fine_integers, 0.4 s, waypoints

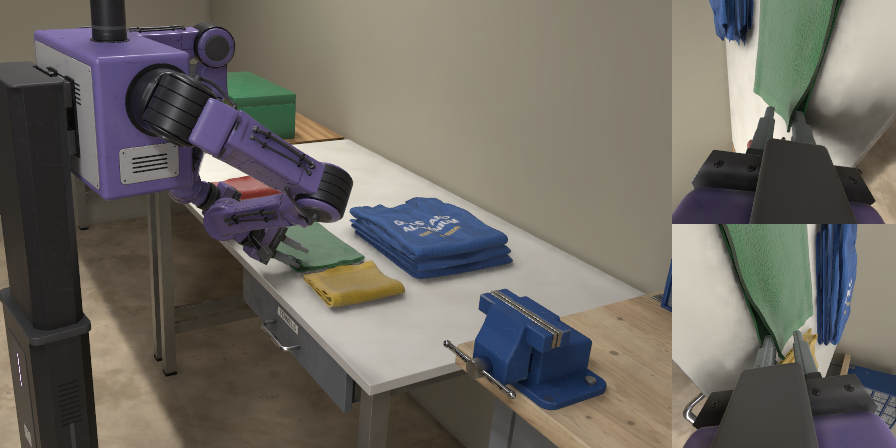R 439 -52 836, 83 -12 -55, 54 -7 84, 27. L 464 194 836, 84 -11 -54, -53 7 -84, 28. Base. Camera -453 -1355 1546, 56 74 -37, 80 -59 5
43892,-5193,83568,17034,14903,7954,2725,46372,19370,83588,-15159,17415,-9537,2767,0,0,0

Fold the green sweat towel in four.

40881,-4734,85601,18107,15781,7018,2724,43983,19679,85618,-16083,18485,-8410,2766,2,0,0
